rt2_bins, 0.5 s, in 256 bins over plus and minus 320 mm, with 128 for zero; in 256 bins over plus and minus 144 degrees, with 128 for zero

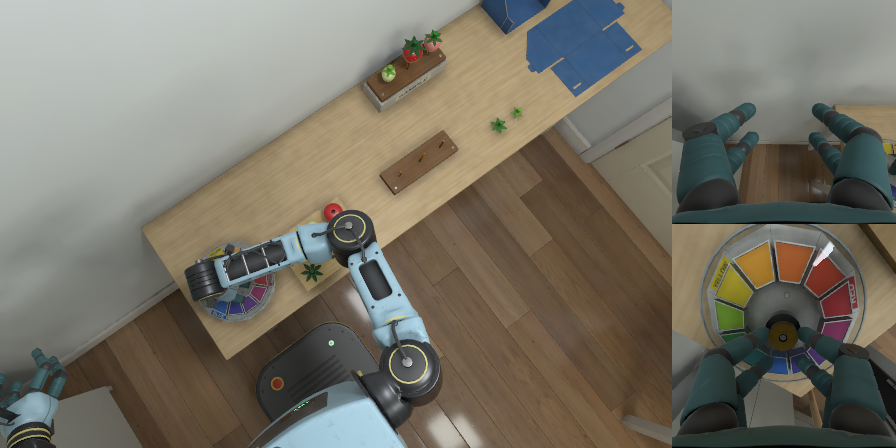R 425 -19 70, 0 0 -100, -79 -61 0, 27, tips 18 -21 131, 19 22 131, -19 21 131, -19 -20 131. L 471 329 323, 82 0 -58, 0 -100 0, 58, tips 19 37 131, 19 -37 131, -19 -37 131, -19 37 131. Base. Camera 226 -184 1213, 15 -12 -98, -59 -81 1

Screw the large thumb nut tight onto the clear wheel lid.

0 129 129 128 128 128 118 239 128 133 126 128 120 125 128 121 125 128 136 125 128 128 128 128 128 128 122 128 128 128 128 128 128 128 128 128 128 128 128 128 128 128
